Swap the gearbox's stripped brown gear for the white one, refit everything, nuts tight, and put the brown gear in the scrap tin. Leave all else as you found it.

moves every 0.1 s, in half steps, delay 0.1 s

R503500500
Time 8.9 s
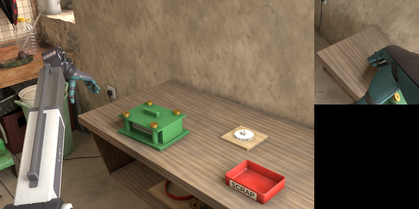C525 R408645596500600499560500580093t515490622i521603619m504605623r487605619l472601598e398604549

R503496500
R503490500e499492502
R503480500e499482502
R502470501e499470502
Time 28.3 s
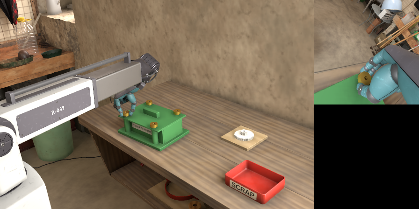C525 R454661580501600501400500504021t516529622i524564623m507566623r492528566l483531557e469608561

R502496501499474502500
hold
hold
R502498501498502499500t499512496i499493498m499494498
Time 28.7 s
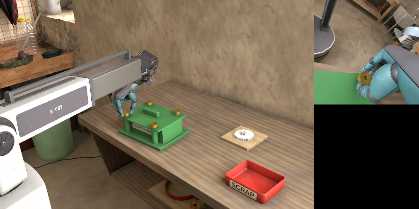C525 R454661580500600501403500474021t516529622i524564623m507566623r492528565l483531557e468608569

R502498501500504500500t500504499i500497500m500498500r500500499l501500500
R502498501500510500500t500499500i500501500m500501500r500500501l500500501
R502498501500520500500r499500500l500500501
R500498500500544500500t500499500i499501500r500500499l500500501
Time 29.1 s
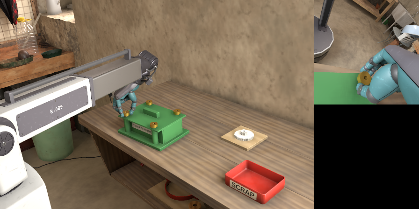C525 R454661580500600500402500478023t516528622i525565623m507567623r492528565l484531556e468608568

R500498500500570500500t500499500m500501500r500500499l500500499
R503500500502590501500t500498500i500502500m500503500l500500499
R503500500502602501500t500494500i500507499m500506500r500500503l500500502
R501498498502608501500r500500505l500500509
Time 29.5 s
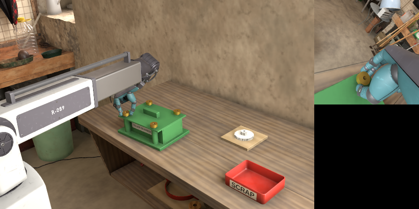C525 R453661581500600500404501526027t516526622i524567623m507568623r492528566l483531556e468608556

R501498498502610501500t499497500i500505499r500502509l500500506
R501500498501610498500i500501500l499501509
R501500498501608498500t499501500r500501504
R501500498501608498500r499502504l499501507
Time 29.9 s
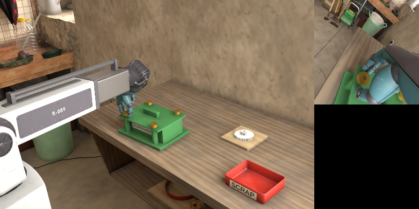C525 R454661581500600499454501589037t515521622i524573623m507573623r492529574l483531563e457608537

R501500498501608498500r500501503l500501502
R500500500501606498500l500501502
R500500500501604498500l500501502
R500500500501606498500
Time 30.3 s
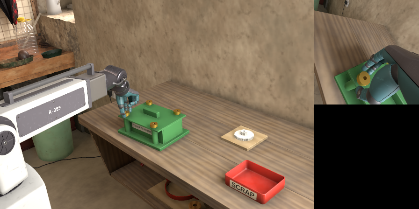C525 R454661580499600499533501594036t515522622i524573623m507573623r492531577l482532569e438608531

R501500498500608497500
R503500500497610497500
R502500501498608499500
R502500501498610499500
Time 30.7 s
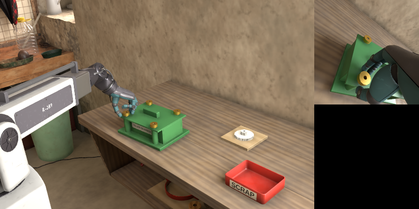C525 R453661580499600500591501541036t515522622i524573623m507573623r492531578l482533570e423608541

R503500500497606497500
R503500500496566499500
R503498500496524499500
hold
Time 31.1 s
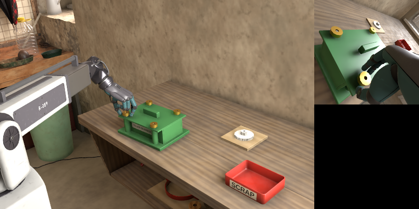C525 R453661580500600501596500473036t515522622i524573623m507573623r492531578l482533570e420608560

hold
Rt500501500i500498500m500499500
R503502500500498500500t500505500i500494500m500495500
hold
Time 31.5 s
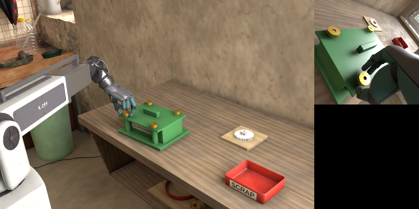C525 R454660580500600500596500471036t515522622i524573623m507573623r492531578l482533570e420608561

R501500498500496500500t500505500i500494500m500495500
R500498500500494500500t500504500i500496500m500495500
R502500501500490500500t500502500i500498500m500499500
R503500500500474500500t501507498i499496499m500498499r500500498l501499499
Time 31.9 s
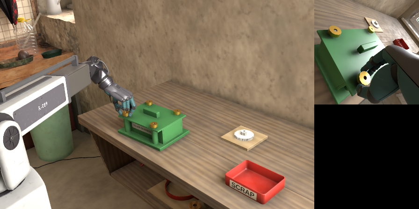C525 R453661580501600500596499473025t515527622i524567623m507567623r492531578l482533570e420608560

R503500500502452501500t501512496i499493498m499496498r500499496l501499496
R503500500500426503500t501514495i499492498m499494497l502499496
R503500500500404500500t501514496i499490498m500493498r500499496l502499496
R503498500501394498500r500499496l502500496
